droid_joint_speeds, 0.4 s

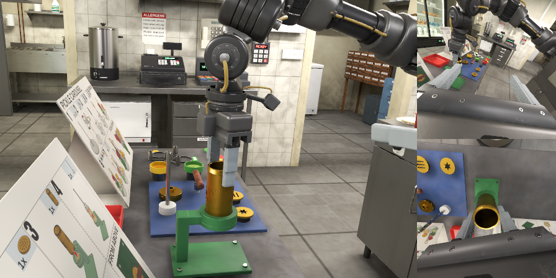R joints 108 12 -115 74 -74 22 143, 613 -156 182, 0 0 -100, -14 99 0, 49. L joints 47 44 -29 127 -50 15 -96, 447 83 329, 7 -99 -15, -99 -8 8, 110. Torso joints 791. Camera 836 415 431, -31 -90 -29, -95 31 5

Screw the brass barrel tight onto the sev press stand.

[0.00, 0.00, 0.00, -0.01, 0.00, 0.00, -0.01, 0.38, 0.00, 0.00, 0.00, 0.00, 0.00, 0.00, 0.00, 0.00, 0.000]
